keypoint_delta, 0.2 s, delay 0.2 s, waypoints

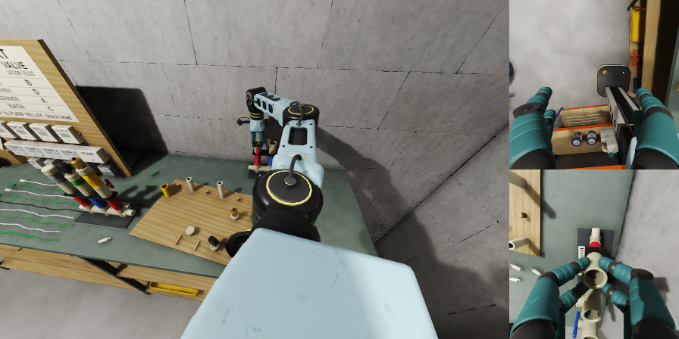R 16 469 695, 3 100 0, 2 0 100, 10, tips 19 -13 130, 19 14 130, -19 13 130, -19 -13 130. L -301 266 -269, 0 100 0, 27 0 96, 112, tips 19 66 131, 19 -66 131, -19 -66 131, -19 66 131. Base. Head -74 43. Camera 662, 0 68 73, 100 0 0

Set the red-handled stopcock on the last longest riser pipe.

R500500500500501481501501519t500490500i500509500m500509500r500491500 L500500500499500499499500499 B500500500 E501500
